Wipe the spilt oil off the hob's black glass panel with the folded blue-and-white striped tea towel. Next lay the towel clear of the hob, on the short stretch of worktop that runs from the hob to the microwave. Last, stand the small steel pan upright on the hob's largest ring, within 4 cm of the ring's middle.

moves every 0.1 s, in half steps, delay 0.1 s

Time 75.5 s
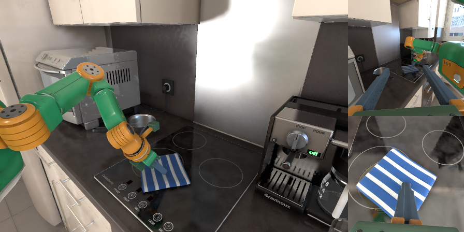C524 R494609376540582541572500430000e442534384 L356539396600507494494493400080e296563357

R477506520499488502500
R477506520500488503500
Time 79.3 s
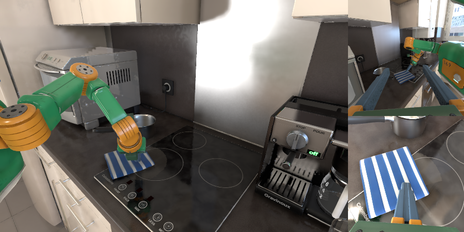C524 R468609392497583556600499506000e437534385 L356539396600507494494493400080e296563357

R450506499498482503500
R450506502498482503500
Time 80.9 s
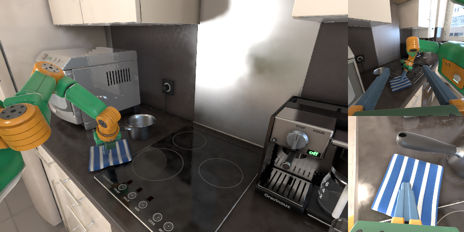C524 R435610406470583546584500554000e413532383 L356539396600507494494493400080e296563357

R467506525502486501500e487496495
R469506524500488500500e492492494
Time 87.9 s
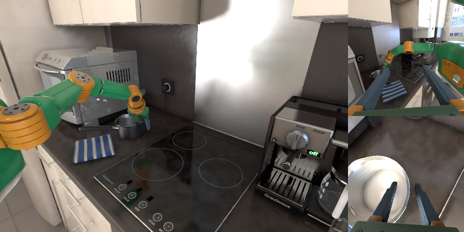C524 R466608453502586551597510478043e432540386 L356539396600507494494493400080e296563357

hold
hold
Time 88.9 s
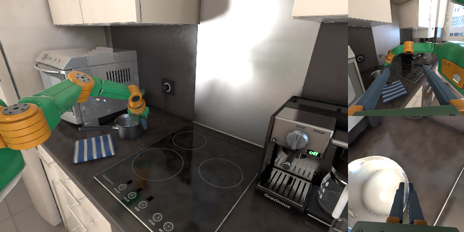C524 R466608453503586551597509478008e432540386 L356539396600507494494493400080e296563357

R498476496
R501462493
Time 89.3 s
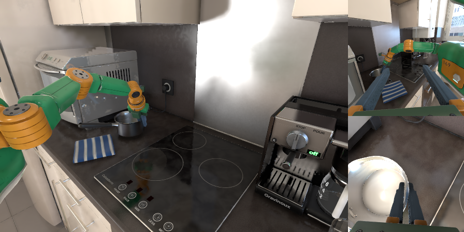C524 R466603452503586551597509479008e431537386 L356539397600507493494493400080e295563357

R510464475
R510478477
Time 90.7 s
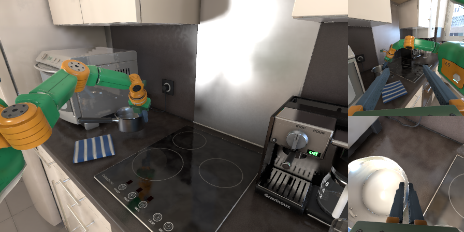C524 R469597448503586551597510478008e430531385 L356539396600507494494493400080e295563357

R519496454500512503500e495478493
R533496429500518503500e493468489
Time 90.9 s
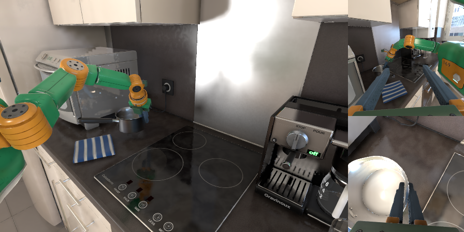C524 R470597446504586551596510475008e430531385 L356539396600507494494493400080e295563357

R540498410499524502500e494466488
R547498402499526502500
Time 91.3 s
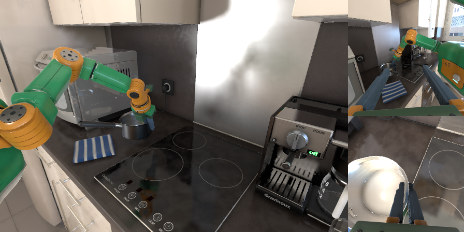C524 R479597428512586550591511460008e429523382 L356539396600507493494493400080e296563357

R548498400499528502500
R548498400499528502500
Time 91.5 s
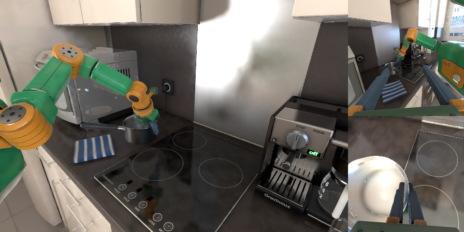C524 R484597418517586548586511451008e430521381 L356539396600507493494493400080e296563357

R549498401499528502500
R548496403499528502500e534488489
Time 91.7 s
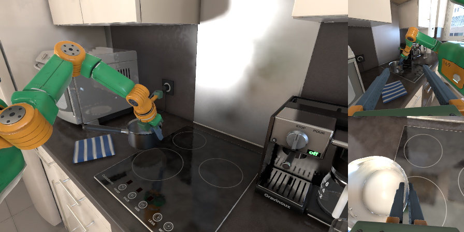C524 R490597407522586546581511442008e432519380 L356539396600507493494493400080e296563357

R547500405499526502500e539490490
R542510414499524502500e542500492
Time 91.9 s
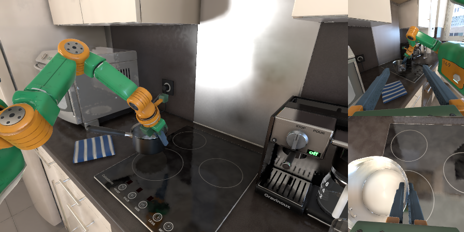C524 R495596397526586544575511435008e436518379 L356539396600507493494493400080e296563357

R534522428499520502500e541512496
R518536458500512500500e532522502
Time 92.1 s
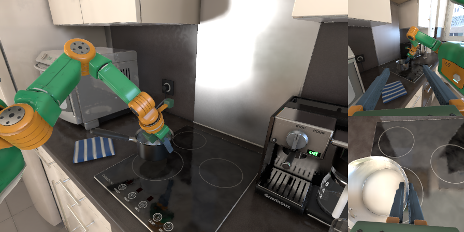C524 R499598389529586542569511429008e441518378 L356539396600507493494493400080e296563357

R505542481e522526507
R497534495e515522507
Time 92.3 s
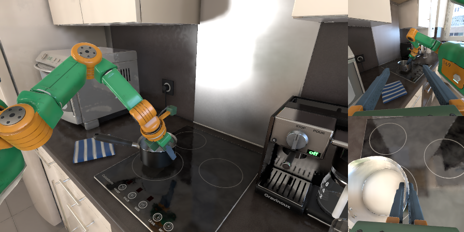C524 R501603385532586540567510426008e444520378 L356539396600507494494493400080e296563357

R496520499e510514503
R497508498e504504501
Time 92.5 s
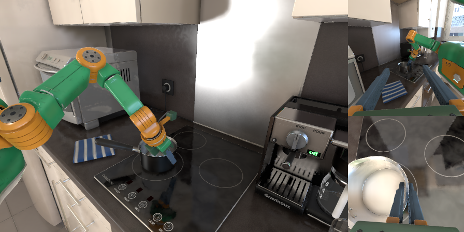C524 R501606386531586540567510426008e446523379 L356539396600507494494493400080e296563357

R497500495e503500500
Re501498498
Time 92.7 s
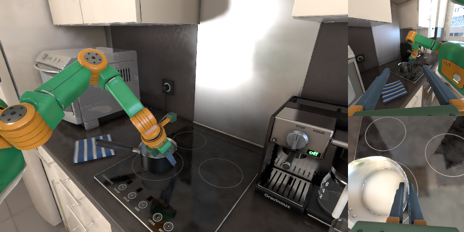C524 R501607386531586540567510426008e447524379 L356539396600507494494493400080e296563357

hold
hold
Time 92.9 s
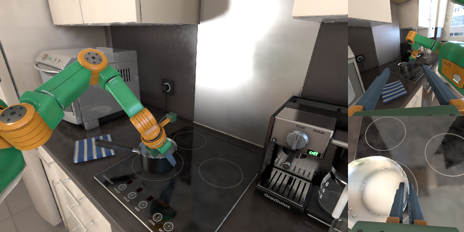C524 R501607385531586540567510426008e447524379 L356539396600507494494493400080e296563357

hold
hold
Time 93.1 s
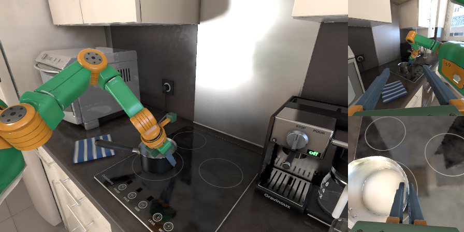C524 R501607385531586540567510426008e447524379 L356539396600507494494493400080e296563357

R496498499
hold
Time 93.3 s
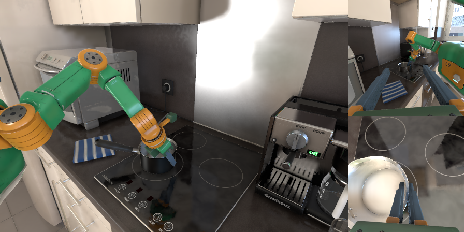C524 R501607385531586540567510426008e447524379 L356539396600507494494493400080e296563357

hold
hold
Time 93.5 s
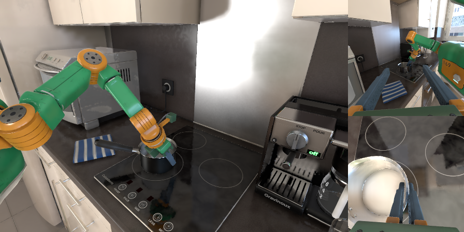C524 R501607385531586540567510426008e446524379 L356539396600507494494493400080e296563357

R498500499500500500536
hold
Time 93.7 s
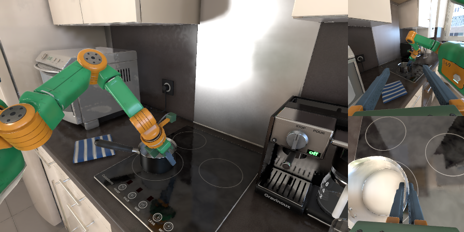C524 R501607385531586540567510426008e446524379 L356539396600507494494493400080e296563357

R497500498502500501500
hold
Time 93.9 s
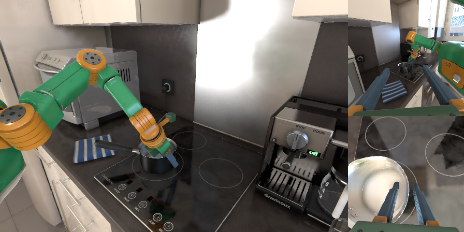C524 R501607386532586540567509426043e446524379 L356539396600507494494493400080e296563357

hold
hold
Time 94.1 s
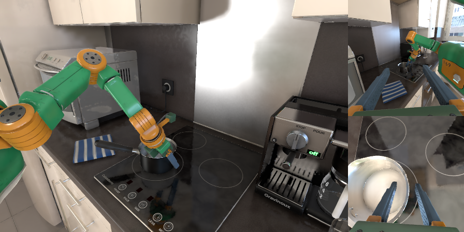C524 R500607386531586540567510426044e446524379 L356539396600507494494493400080e296563357

R498486496
R497466495
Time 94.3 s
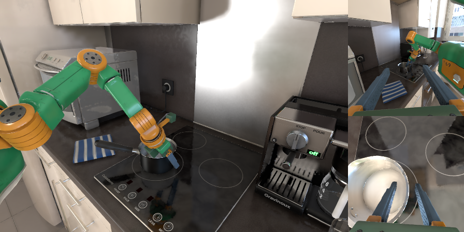C524 R500607385531586540567510426044e446524379 L356539396600507494494493400080e296563357

R493444492500500500505
R491430488e474450482
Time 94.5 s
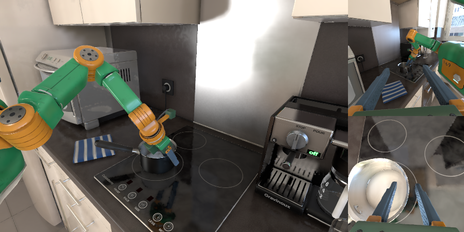C524 R500602385531586540567510426044e445522379 L356539396600507494494493400080e296563357

R490420487500500500514e467446477
R490414484
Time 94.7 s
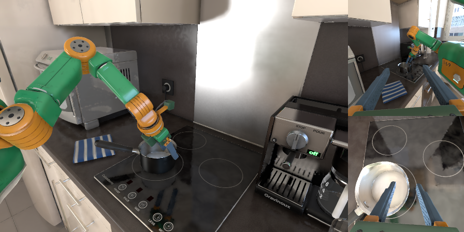C524 R499594384531586540567510426058e442517377 L356539396600507493494493400080e296563357

R486408482500500500514
R486404479
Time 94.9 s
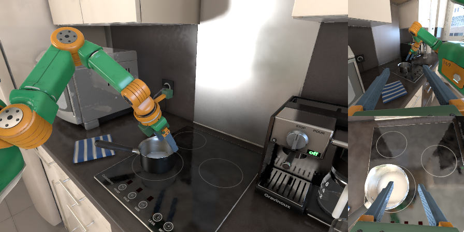C524 R498585382531586540567510426069e438511374 L356539396600507493494493400080e296563357

R488412480502500501507
R490432484
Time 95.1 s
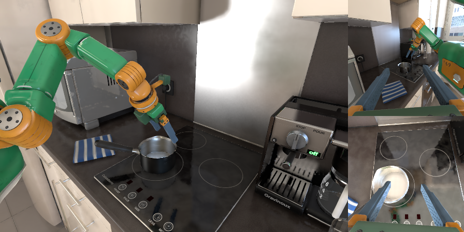C524 R496574380531586540567510426080e433507371 L356539396600507493494493400080e296563357

R493458489500500500500
R498482496
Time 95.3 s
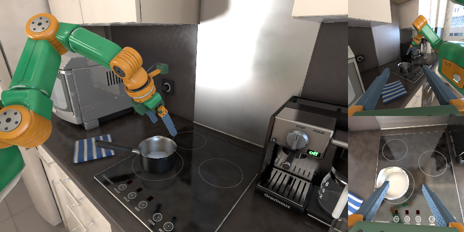C524 R495568379531586540567510426080e430504369 L356539396600507493494493400080e296563357

R501496498
hold
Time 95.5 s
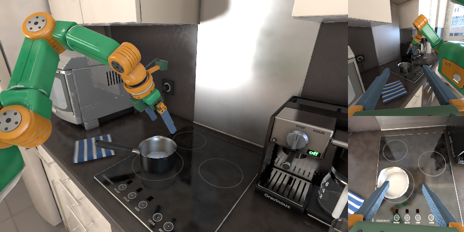C524 R495567378531586540567510426080e429504369 L356539396600507494494493400080e296563357

hold
hold
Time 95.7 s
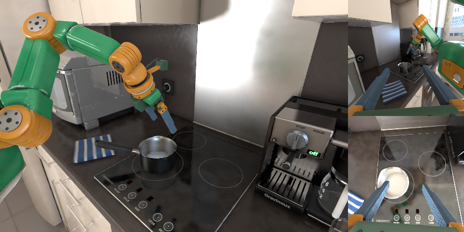C524 R495567379531586540567510426080e429504369 L356539396600507494494493400080e296563357

hold
R501500498
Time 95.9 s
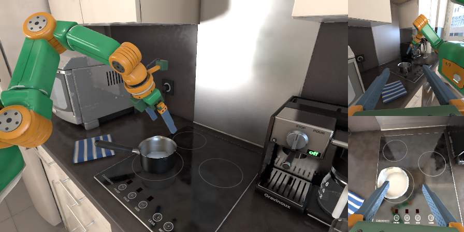C524 R495567378531586540567510426080e429504369 L356539396600507494494493400080e296563357

hold
hold
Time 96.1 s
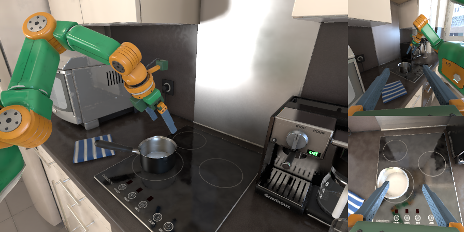C524 R495567379531586540567510426080e429504369 L356539396600507494494493400080e296563357

hold
hold
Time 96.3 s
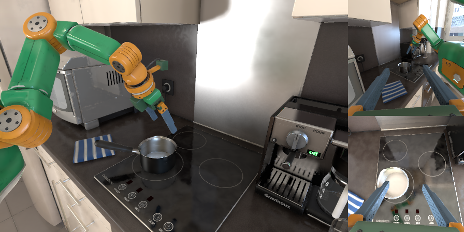C524 R495567379531586540567510426080e429504369 L356539396600507494494493400080e296563357

hold
hold
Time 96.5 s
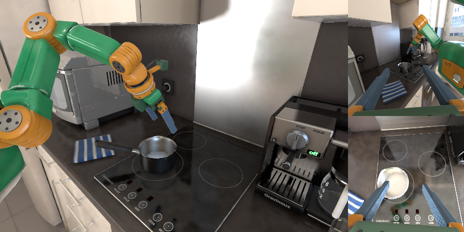C524 R495567379531586540567510426080e429504369 L356539396600507494494493400080e296563357

hold
R501500498
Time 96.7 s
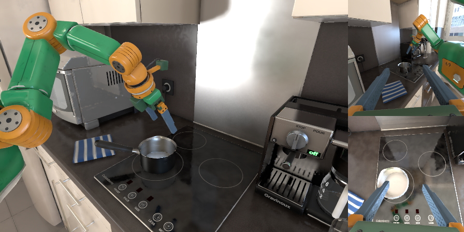C524 R495567379531586540567510426080e429504369 L356539396600507494494493400080e296563357

hold
hold
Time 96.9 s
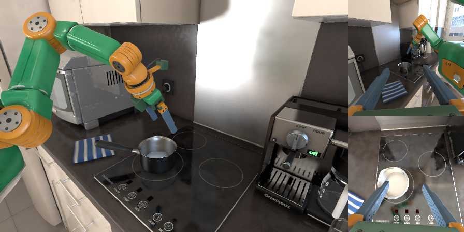C524 R495567379531586540567510426080e429504369 L356539396600507494494493400080e296563357

hold
hold
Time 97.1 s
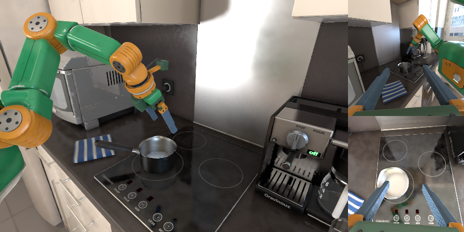C524 R495567379531586540567510426080e429504369 L356539396600507494494493400080e296563357

hold
hold
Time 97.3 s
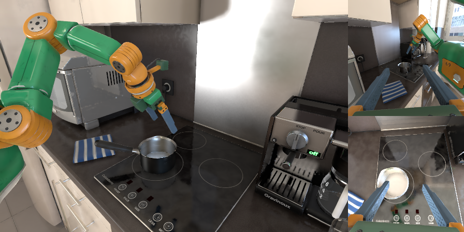C524 R495567379531586540567510426080e429504369 L356539396600507494494493400080e296563357

hold
hold
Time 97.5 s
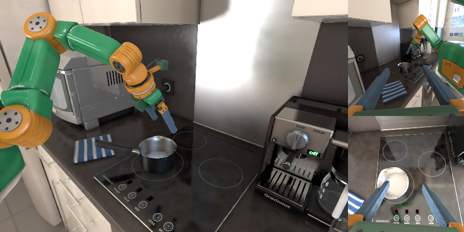C524 R495567379531586540567510426080e429504369 L356539396600507494494493400080e296563357

done
